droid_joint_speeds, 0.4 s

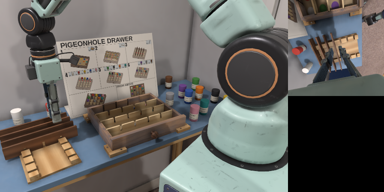R joints 4 44 19 92 -18 48 -53, 560 88 121, -1 0 -100, -97 25 1, 24. Torso joints 405. Camera -44 377 489, 57 -69 -44, -76 -65 2

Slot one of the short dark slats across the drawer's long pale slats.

[-0.11, 0.17, -0.03, -0.15, -0.03, -0.02, 0.07, 0.83, 0.000]
